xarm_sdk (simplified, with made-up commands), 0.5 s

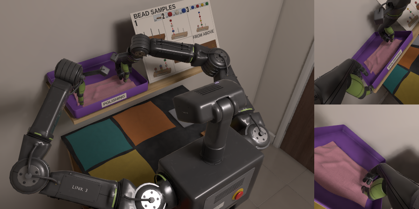R 569 -8 383, -1 2 -100, 100 6 -1, 10, tips 15 35 124, 21 60 125, 4 60 125, -12 55 122, -28 57 109. L 473 217 444, 7 -2 -100, -94 33 -7, 17, tips 15 -24 124, 15 -69 125, 7 -44 75, -10 -40 66, -21 -39 60. Base. Camera -354 470 1119, 62 -44 -65, -56 -82 2
right.set_servo_cartesian([568.7, -7.6, 383.4, -179.5, -1.0, 93.3])
right.set_gripper_position(87)
right.move_thumb(15.2, 35.3, 123.8)
right.move_index(21.1, 59.8, 125.5)
right.move_middle(4.3, 60.5, 124.8)
right.move_ring(-12.2, 55.5, 121.7)
right.move_little(-27.7, 57.4, 108.9)
left.set_servo_cartesian([472.7, 216.6, 443.7, -176.0, 0.0, -109.2])
left.set_gripper_position(154)
left.move_thumb(15.3, -24.2, 124.5)
left.move_index(15.4, -69.4, 125.2)
left.move_middle(6.5, -43.8, 74.5)
left.move_ring(-9.9, -39.9, 66.1)
left.move_little(-21.3, -39.0, 59.8)
base.move(0.0, 0.0, 0.0)

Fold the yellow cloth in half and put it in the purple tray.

right.set_servo_cartesian([555.4, -5.2, 427.0, -182.4, -0.1, 97.1])
right.set_gripper_position(259)
right.move_thumb(15.2, 24.4, 124.6)
right.move_index(21.1, 69.5, 125.4)
right.move_middle(4.3, 69.0, 125.5)
right.move_ring(-12.2, 70.1, 121.7)
right.move_little(-27.8, 72.0, 109.0)
left.set_servo_cartesian([472.0, 216.9, 443.9, -175.9, 0.0, -109.2])
left.set_gripper_position(152)
left.move_thumb(15.6, -24.5, 124.6)
left.move_middle(6.5, -43.9, 74.6)
left.move_ring(-9.9, -39.8, 66.1)
left.move_little(-20.6, -39.0, 59.3)
base.move(0.0, -0.1, 0.0)
